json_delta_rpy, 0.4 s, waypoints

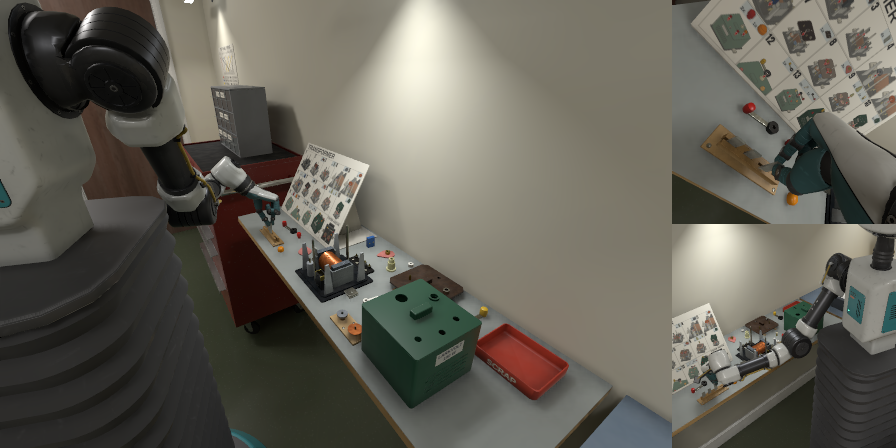R 514 -316 866, -21 -8 -97, 34 -94 0, 0, tips 15 39 124, 17 52 126, 6 44 68, -10 40 60, -21 40 55. Base. Camera -482 -367 1333, 88 -16 -44, -19 -98 -3

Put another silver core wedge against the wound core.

{"arm": {"position": {"x": 0.3, "y": 0.0, "z": 11.6}, "rotation": {"roll": 0.0, "pitch": 0.1, "yaw": 0.0}, "thumb": {"thumb_x": 0.8, "thumb_y": 8.4, "thumb_z": -2.6}, "index": {"index_x": 1.2, "index_y": -8.7, "index_z": -3.1}, "middle": {"middle_x": 0.0, "middle_y": 0.0, "middle_z": -4.5}, "ring": {"ring_x": 0.0, "ring_y": 1.0, "ring_z": -3.0}, "little": {"little_x": -0.2, "little_y": 1.3, "little_z": -3.1}}, "base": {"forward": 0.0, "left": -0.1, "turn_left": 0.0}}
